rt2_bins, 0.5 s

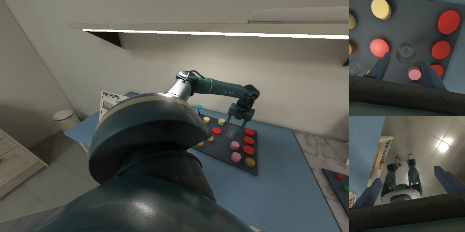R 327 -131 403, 0 0 -100, 0 -100 0, 110. L 513 473 117, 7 8 -99, 64 -77 -2, 66. Base. Head 75 39. Camera 51 83 570, 20 76 -62, 97 -25 0

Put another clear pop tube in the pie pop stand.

0 128 128 128 128 128 128 0 128 128 98 128 128 128 103 128 128 128 128 128
